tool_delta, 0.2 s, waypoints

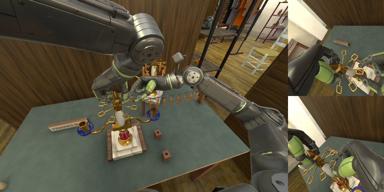R -41 283 307, -70 47 -55, -62 0 79, 7, tips 15 31 124, 15 60 125, 6 45 63, -10 43 56, -22 42 50. L -95 254 265, 0 100 0, 94 0 -33, 30, tips 15 -24 124, 24 -69 125, 6 -69 125, -10 -40 66, -21 -39 60. Base. Head -15 42. Camera 571, 0 67 74, 100 0 0

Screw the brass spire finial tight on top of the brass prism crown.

R500500500500500500493t501515496i502486496m500500500r500500500l500500500 L500500500500500500478t501485500i498510499m498512498r500500500l500500500 B500500500
